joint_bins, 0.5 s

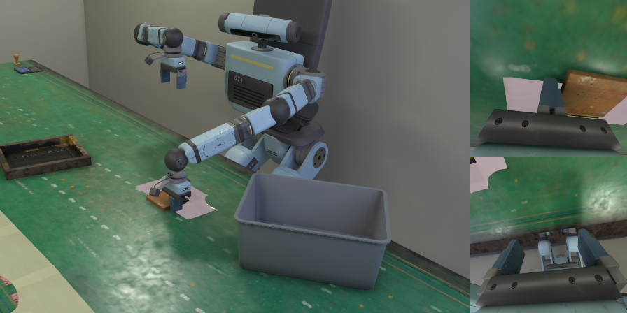R joints 109 13 -87 87 108 -98 75, 561 15 320, 0 0 -100, 0 -100 0, 94. L joints 92 26 -119 42 112 -73 13, 815 386 18, 0 0 -100, 0 -100 0, 0. Torso joints 231. Camera 1737 1651 896, -62 -67 -40, -74 67 5

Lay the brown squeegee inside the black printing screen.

128 128 128 128 128 128 128 255 129 129 129 135 126 132 136 0 128
